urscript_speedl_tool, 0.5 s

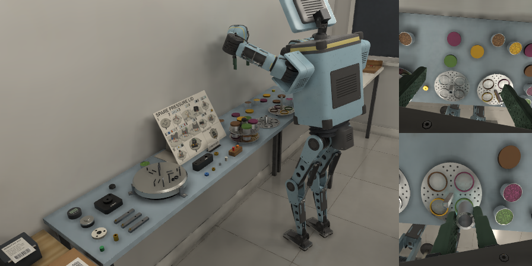R 515 712 2172, -7 100 4, 37 -1 93, 24. L 234 559 2145, 0 100 0, 75 0 66, 110. Base. Camera 895, -3 43 90, 100 7 0

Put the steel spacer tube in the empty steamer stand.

speedl(in_tool([0.004, -0.070, 0.015, 0.00, -0.01, -0.04]), a=5) # right
rq_move(222) # right
speedl(in_tool([0.000, 0.000, 0.000, 0.00, 0.00, 0.00]), a=5) # left
rq_move(0) # left
set_base([0.000, 0.000, 0.000])
